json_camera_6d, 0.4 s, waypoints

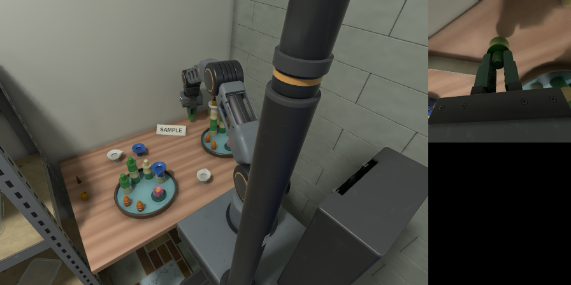R -110 -153 1137, -8 66 75, 95 -18 25, 15. Base. Camera 704, 4 -76 -65
{"arm": {"position": [-0.110, -0.153, 1.137], "rotation": [-0.299, -0.733, 0.611, 0.951, -0.177, 0.253], "gripper": 0.015}, "base": [0.000, 0.000, 0.000]}

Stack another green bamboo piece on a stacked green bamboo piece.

{"arm": {"position": [-0.166, -0.105, 1.004], "rotation": [-0.299, -0.731, 0.614, 0.951, -0.177, 0.253], "gripper": 0.009}, "base": [0.000, 0.000, 0.000]}
